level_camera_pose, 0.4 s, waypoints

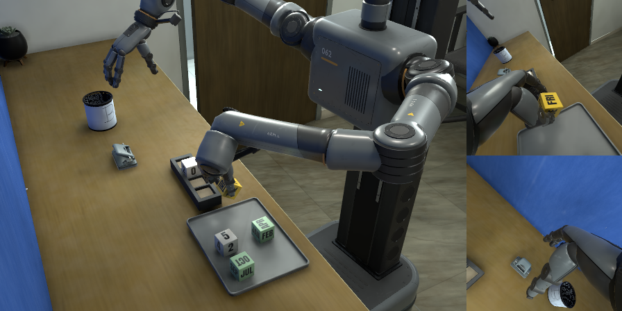R -270 574 1191, 0 100 0, -82 0 -57, 96, tips 17 -13 122, 29 106 123, 6 107 125, -18 107 121. L -25 753 947, 24 96 13, 43 1 -90, 35, tips 17 -20 123, 26 -71 125, 6 -71 124, -13 -42 57. Base. Camera 836, -1 57 82, 100 1 0
R433644548500600500418500443096t500500500i500500500m500500500r500500500 L494688487524596513543501410035t500500500i500500500m500500500r500500500 B500500500

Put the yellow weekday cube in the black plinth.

R432644548 L485688492479597492543502410020t502481496i499510498m500509497r500499499
